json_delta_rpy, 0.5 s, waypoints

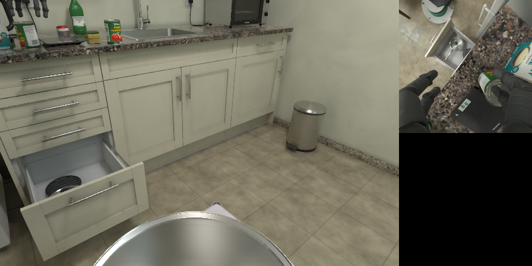R 365 804 1056, -11 -9 -99, -62 78 0, 103, tips 18 -60 147, 18 59 146, -18 59 146, -18 -59 146. Camera 227 -479 1119, 54 69 -48, 79 -62 1

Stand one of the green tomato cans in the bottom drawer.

{"arm": {"position": {"x": -19.7, "y": 91.6, "z": 7.6}, "rotation": {"roll": -4.9, "pitch": 6.6, "yaw": -18.7}, "thumb": {"thumb_x": 0.0, "thumb_y": -0.2, "thumb_z": -0.8}, "index": {"index_x": 0.0, "index_y": 0.4, "index_z": -0.1}, "middle": {"middle_x": 0.0, "middle_y": 0.4, "middle_z": -0.1}, "ring": {"ring_x": 0.0, "ring_y": -0.4, "ring_z": -0.1}}}
